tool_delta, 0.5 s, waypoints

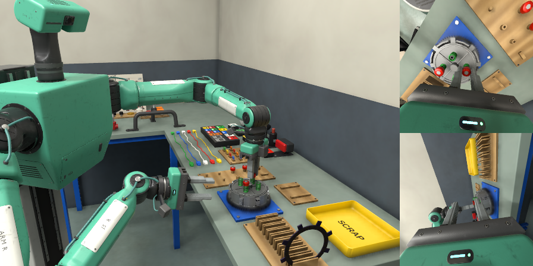R 23 438 775, 95 16 26, -16 99 -5, 40. L 186 481 958, 0 100 0, 64 0 76, 21. Base. Camera 585, 0 33 95, 100 0 0

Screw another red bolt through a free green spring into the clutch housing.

R500500500500500500500 L501499499500500477515 B500500500
